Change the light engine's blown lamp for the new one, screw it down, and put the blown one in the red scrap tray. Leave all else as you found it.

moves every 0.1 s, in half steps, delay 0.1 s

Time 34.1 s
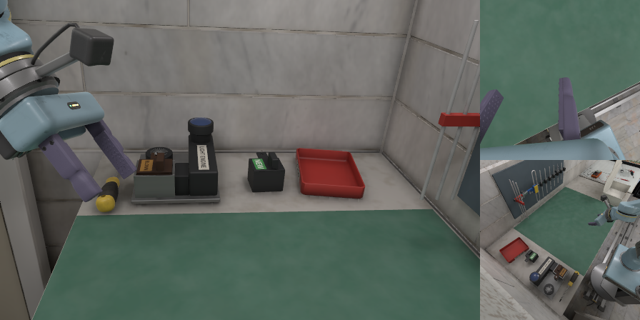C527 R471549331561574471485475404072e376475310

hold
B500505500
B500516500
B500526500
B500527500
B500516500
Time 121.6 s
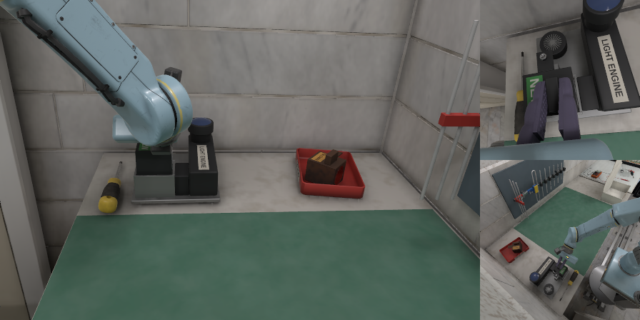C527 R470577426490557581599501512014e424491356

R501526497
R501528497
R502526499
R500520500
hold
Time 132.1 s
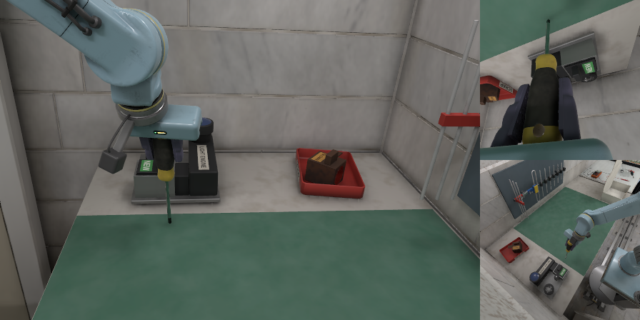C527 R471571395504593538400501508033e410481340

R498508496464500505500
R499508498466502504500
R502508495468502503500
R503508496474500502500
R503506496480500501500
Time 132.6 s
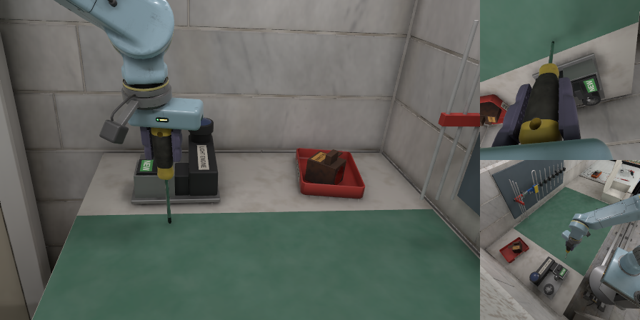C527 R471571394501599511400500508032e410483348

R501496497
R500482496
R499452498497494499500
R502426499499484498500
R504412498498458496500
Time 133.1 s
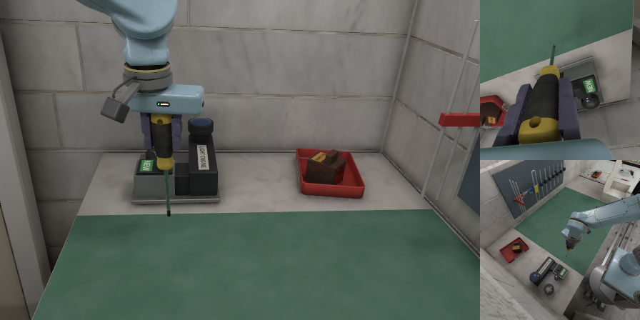C527 R471564394501600504400501504032e409483349

R504410503495430496500
R500428525495416494500
R496452552495412496500
R493476581495410494500
R490492598495410494500
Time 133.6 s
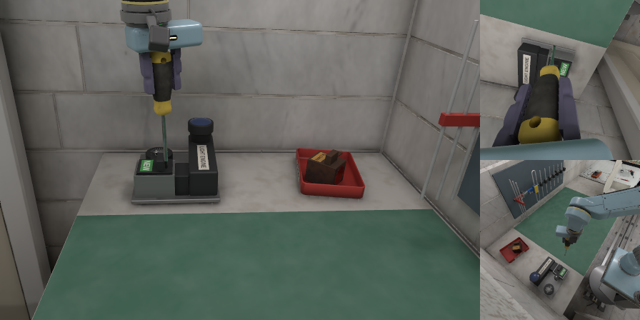C527 R471545401504600502421504439032e408481347

R486500607493410495500
R486502607493412495500e525530561
R487506600494420497500e523532560
R487512586495430496500e521532552
R492514558496450497500e515524537
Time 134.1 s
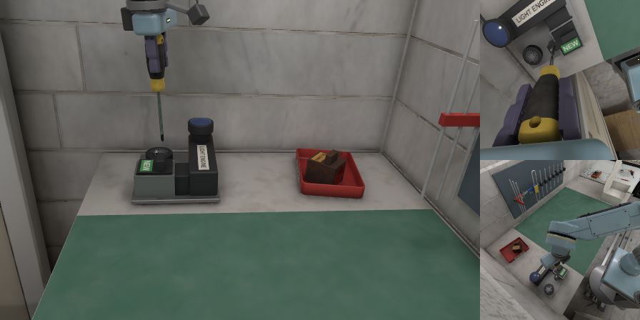C527 R467546429508600500489501401032e415489362

R495512534497470499500
R498506517499486498500
hold
hold
hold
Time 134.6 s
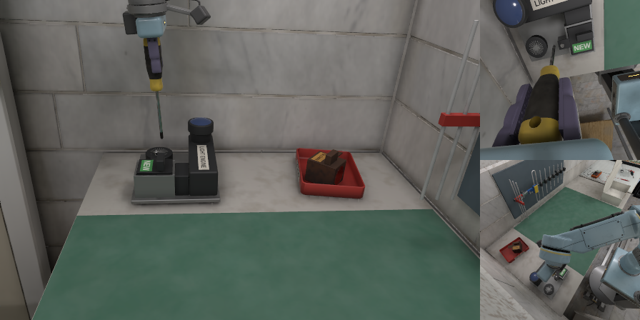C527 R466548436509600500510499400032e417493368

R499502494501500502500
R496504488
R494508480501500502500
R492512477501500502500
R495512482
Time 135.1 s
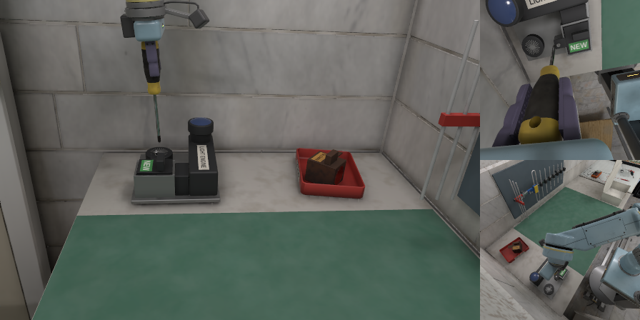C527 R465550433508600501510500400032e416491365

R499508494
R500506500
hold
hold
hold
R500504500
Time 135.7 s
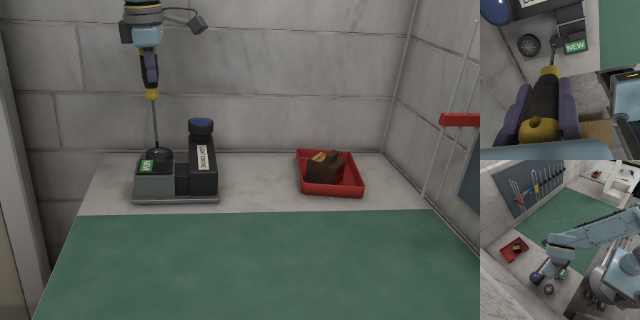C527 R465551431508600501510500400032e416490364

R498510501
R498512501
R498510501500504500500
R496508500500528500500
R496506500502548499500
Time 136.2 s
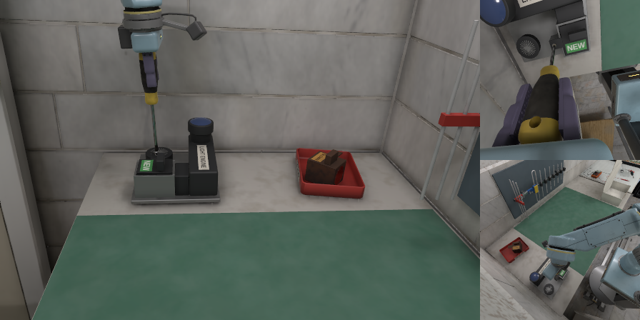C527 R464553431507600501506500400032e416490364

R496504500500534500500
R500504500499512498500
hold
hold
R496504502500546500500
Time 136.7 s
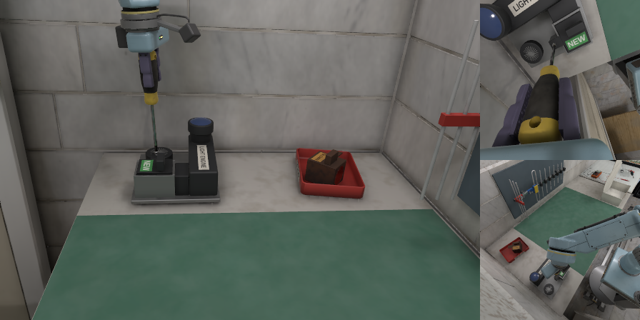C527 R464554431508600500485501401032e415490365

R489506506500590500500
R487506509499604498500
R489506510501608497500
R490506512502612499500
R494504514500614500500
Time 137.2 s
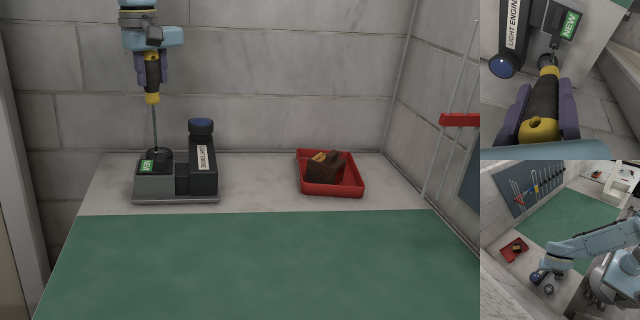C527 R461554433505600494416501445032e412492369

R497504515499614498500e489518535
R499504516499616498500e489518535
R502504517499618498500e493518533
R506504515500618500500e495518530
R509504513500616500500
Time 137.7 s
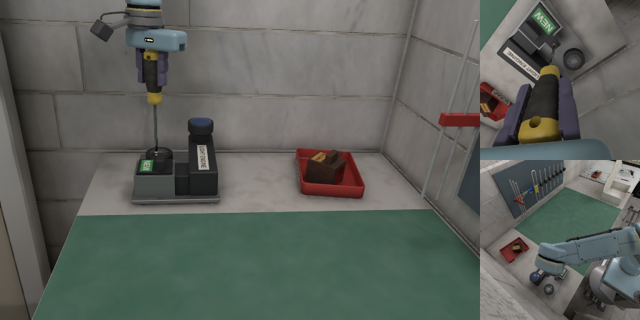C527 R461554437497600493413501549032e410496378

R513504511500616500500
R514504509500616500500
R514504506500618500500
R516504501500616500500
R515504499500616500500e482508518
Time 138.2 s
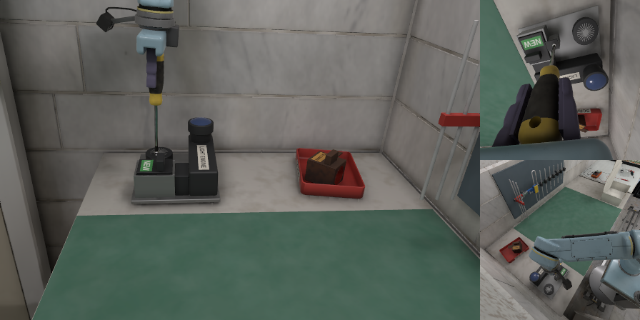C527 R464554439492600499503501600032e409500383

R515504494500616500500e476508519
R514502493500616500500e474508518
R511502490500616500500
R509502486502618499500
R503502485502616499500
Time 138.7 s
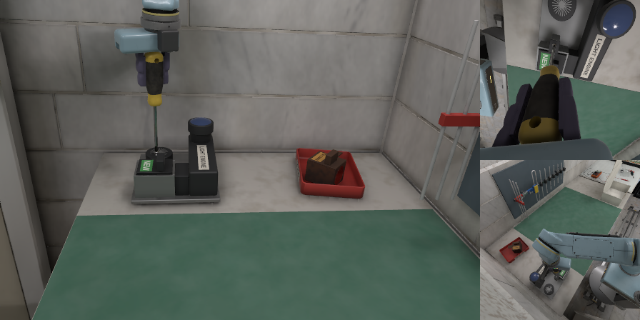C527 R468554437496600506590501543032e403502388

R501502484500614500500
R500494491500576500500
R499482498500520500500
R500482504500462500500
R501492511498416501500
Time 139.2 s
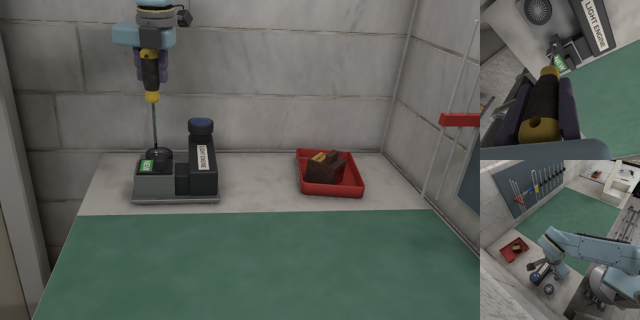C527 R468552435501600508599501484032e397503391

R499500514498392501500e536494483
R494500514498388501500e531498486
R490500515498386501500e531498486
R490500512501386502500e527496486
R486500507501386502500
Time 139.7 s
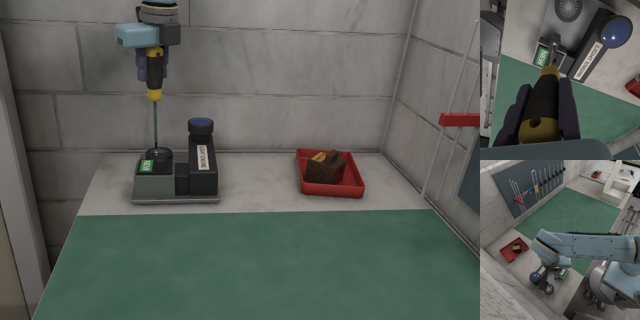C527 R467552439494600504565501576032e405501387

R484500504498388501500
R485500501497386499500
R486500499500386500500
R484500495500388500500
R486500491498388501500
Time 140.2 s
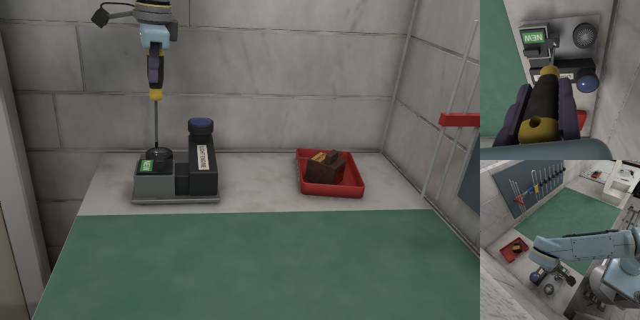C527 R463552439493600497465501594032e410499382

R487500489498386501500
R493500486500386500500e497484477
R494500485500386500500e497484477
R499500485500386500500e499484473
R502500483500388500500
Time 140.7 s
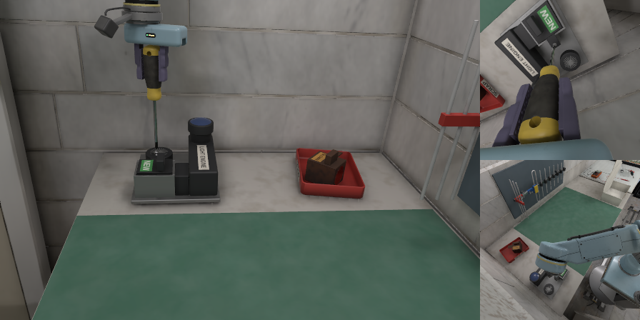C527 R460552436500600492401501513032e411495376

R503498485500386500500
R506500486500388500500
R510500488500390500500
R513500491498394501500
R514500493498396501500
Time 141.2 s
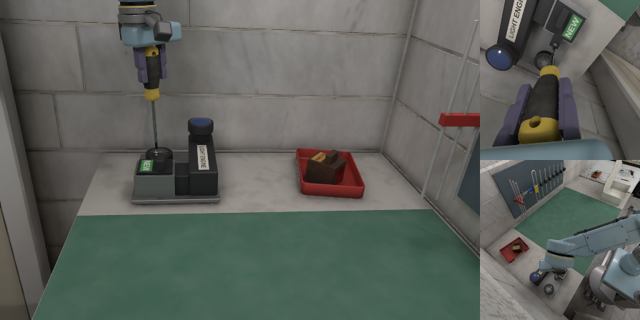C527 R462552432507600496440501420032e413491368

R512498496500416500500
R505498497502458499500
hold
hold
hold
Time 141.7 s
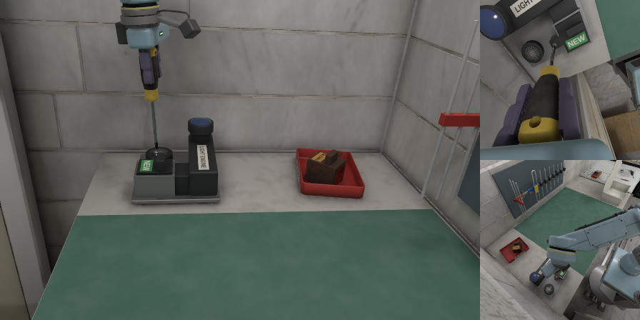C527 R464552431508600500485501401032e415490364

R498504501
R498510501
R498512501
R500510500
R500506500
R500504500
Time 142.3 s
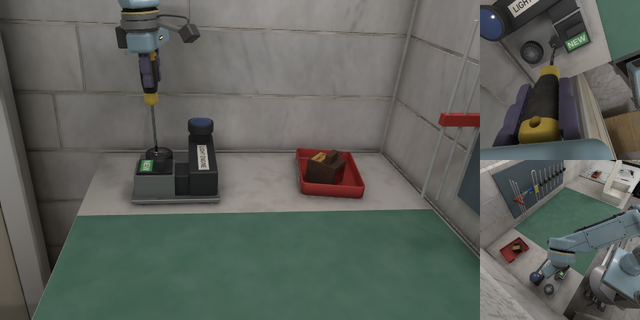C527 R464554431508600499485501401032e415490364

hold
hold
R495504503500544500500
R488506504500588500500e483504523
R486506507500606500500e479506529
R487506509500610500500
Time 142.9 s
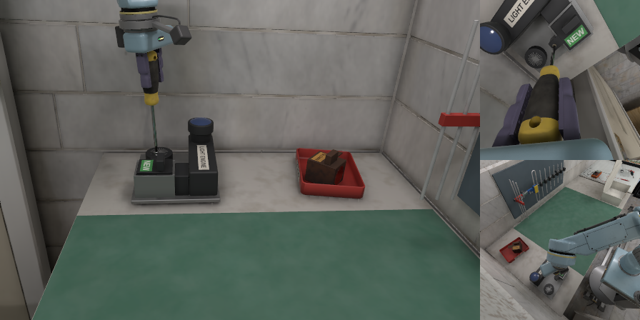C527 R462554431507600497454501411032e413491366

R489506513500614500500
R491506514500616500500
R495506516500616500500
R498506517501616502500
R502506517500618500500
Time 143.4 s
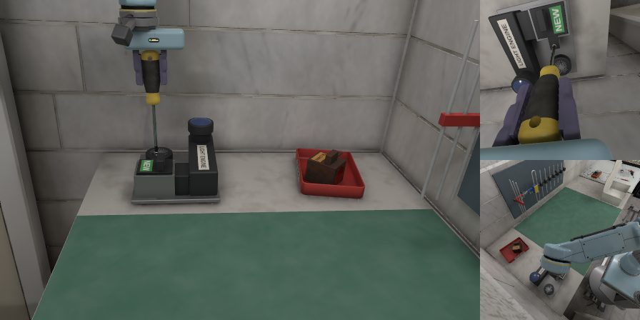C527 R460554435501600492400501496032e411494374

R504506516500618500500e494520532
R507506514500618500500e493518531
R510506511501616502500e495516525
R514506509501618502500
R514506506501616502500
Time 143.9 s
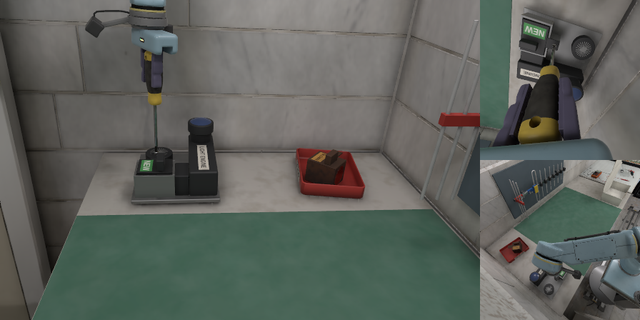C527 R462554439494600496451501587032e409498381

R514506501500618500500
R515504499501618502500
R513504495501616502500e481510519
R513504491501616502500
R510504488500618500500
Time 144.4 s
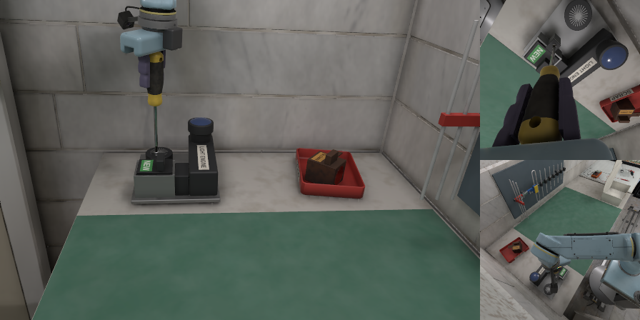C527 R466554439493600504554500584032e406500385

R509504486501618502500
R504504486501618502500
R501504484501616502500e459516530
R499496489500576500500e473512521
R497484499498522501500e495502503
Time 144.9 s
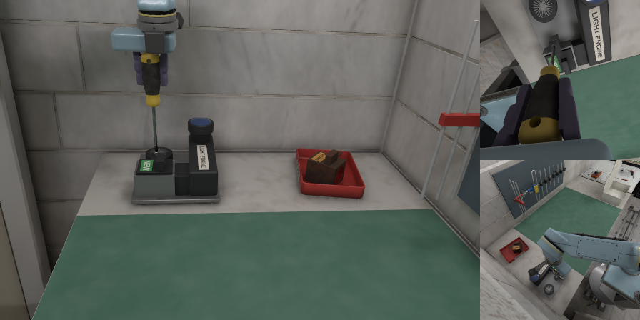C527 R468554435500600508600500491032e397502391

R498484505499462503500e519492488
R499492512499416503500
R499500514500392500500
R494500514500388500500
R490500512498388501500
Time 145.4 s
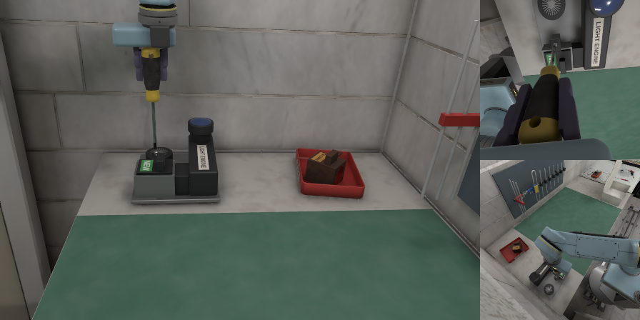C527 R468552437497600507595501532032e402501388

R488500511498386501500
R486500507498388501500
R485500506498388501500
R485500501500386500500e509496491
R485500497500386500500
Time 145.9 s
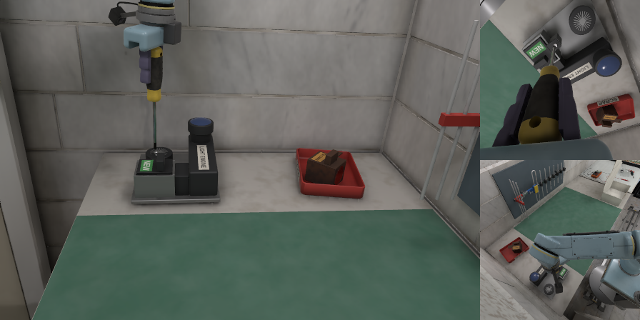C527 R464552439492600500518502598032e409500384

R483500493498386501500
R486500491498386501500
R490500489500388500500
R493500486500386500500
R496500484498386501500
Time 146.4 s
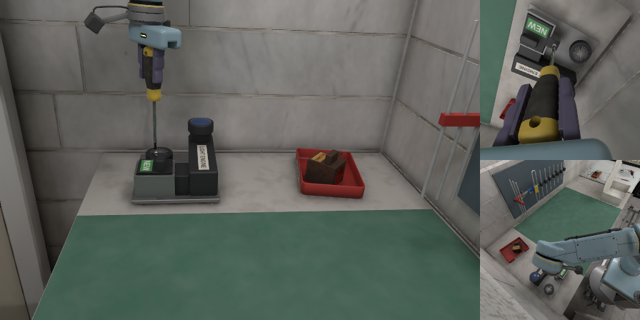C527 R460552438496600493422501562032e410497379

R499498485500388500500
R501500486500388500500e498482474
R503500485500388500500
R509500486500388500500
R511498487500390500500
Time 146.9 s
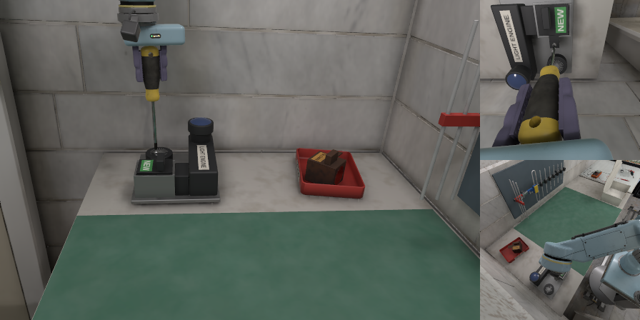C527 R460552433504600493408501460032e411492371

R513500491498392501500
R513500495500396500500
R512500496500416500500
R505498497500458500500
hold
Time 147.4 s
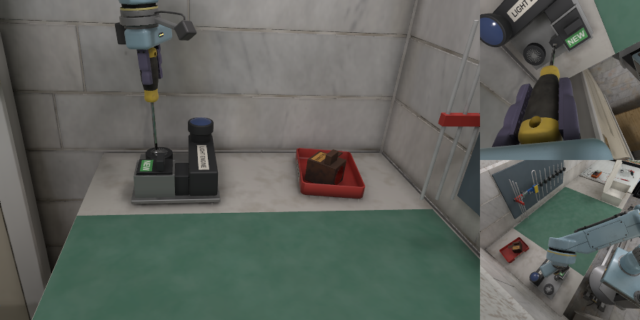C527 R463552431508600499480501402032e415490365

hold
R500500500500500500500
R500502500
R500508500
R500512500
R500512500
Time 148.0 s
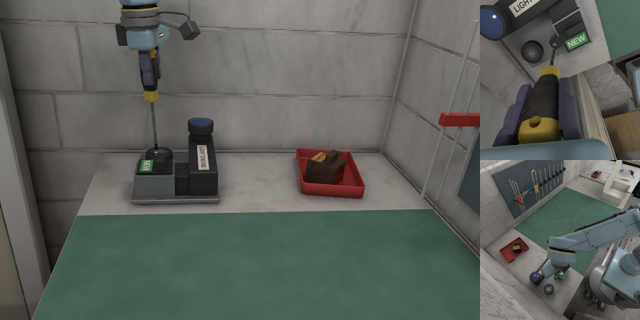C527 R464553431508600499485501401032e415490364

R496508500500520500500
R492506502500560500500
R487506505500594500500e482506525
R486506507501608502500e482510530
R488506511500610500500
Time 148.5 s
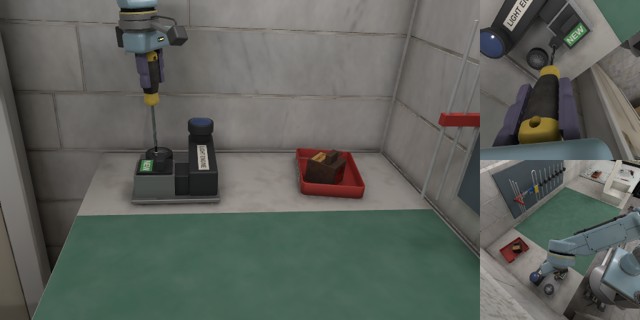C527 R462554431507600497447501415032e413491367

R490506515500614500500
R492506515500618500500
R497506515501616502500
R499506516501616502500
R502506517500618500500
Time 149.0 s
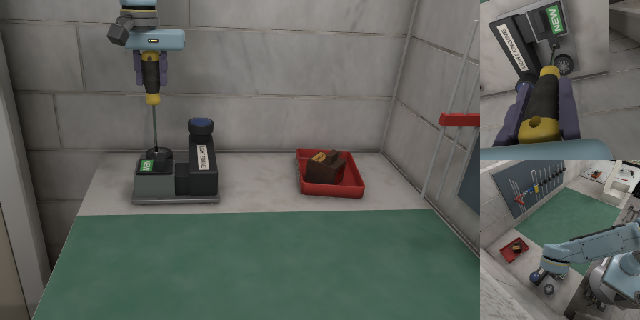C527 R460554435500600492400501504032e411494375

R506506515500618500500e492518531
R509506513500618500500
R510506511500618500500
R513506507500616500500
R515506503501616502500
